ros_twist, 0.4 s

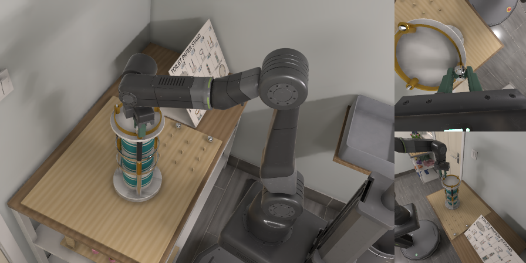R 507 103 1152, 0 0 -100, -85 53 0, 26. Base. Camera 39 702 2066, 27 -58 -76, -83 -54 11

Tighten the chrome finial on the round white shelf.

twist: {linear: {x: 0.001, y: 0.000, z: -0.001}, angular: {x: 0.00, y: 0.00, z: -2.23}}
gripper: {position: 0.000}
cmd_vel: {linear: {x: 0.000, y: 0.000}, angular: {z: 0.000}}
